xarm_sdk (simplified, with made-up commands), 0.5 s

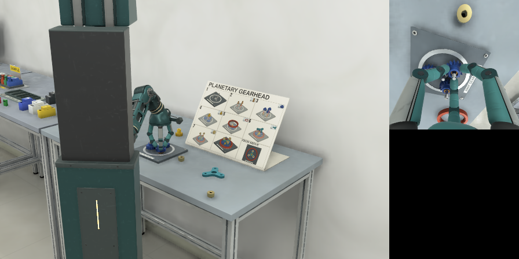R 376 -131 48, 0 0 -100, -61 79 0, 27, tips 0 -20 153, 20 11 153, -19 11 153. Base. Camera -1356 -342 745, 94 4 -34, 4 -100 1
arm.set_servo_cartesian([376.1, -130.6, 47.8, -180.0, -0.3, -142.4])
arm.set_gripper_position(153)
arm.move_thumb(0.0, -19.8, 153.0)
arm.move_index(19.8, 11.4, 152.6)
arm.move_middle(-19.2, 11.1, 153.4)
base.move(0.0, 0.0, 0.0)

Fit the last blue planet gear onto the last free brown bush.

arm.set_servo_cartesian([376.0, -130.6, 41.7, -179.9, -0.2, -142.4])
arm.set_gripper_position(69)
arm.move_thumb(0.0, -18.8, 150.0)
arm.move_index(15.8, 9.4, 149.1)
arm.move_middle(-14.7, 8.1, 148.9)
